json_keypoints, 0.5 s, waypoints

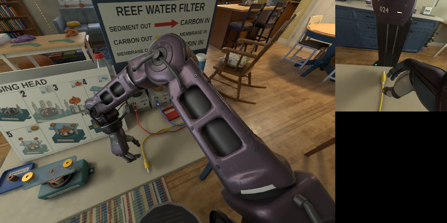R 358 42 78, 8 -49 -87, -96 21 -21, 24, tips 12 21 105, 20 58 106, 6 58 105, -8 34 55, -18 33 49. Base. Camera 132 -22 499, 67 -16 -72, -23 -97 0
{"arm": {"points": [348.2, 101.0, 182.3, 378.8, 37.0, 83.0, 336.5, 46.3, 73.8], "thumb": [12.3, 21.1, 104.9], "index": [19.9, 57.9, 105.5], "middle": [5.6, 58.1, 105.5], "ring": [-8.0, 34.3, 55.2], "little": [-17.9, 33.2, 49.5]}, "base": [0.0, 0.0, 0.000]}

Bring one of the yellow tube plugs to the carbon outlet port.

{"arm": {"points": [380.3, 95.0, 159.7, 359.4, 25.3, 61.7, 329.8, 57.7, 55.1], "thumb": [12.4, 21.2, 105.0], "index": [19.9, 57.8, 105.5], "ring": [-8.1, 34.3, 55.0], "little": [-17.8, 33.3, 49.5]}, "base": [0.1, 0.0, 0.000]}
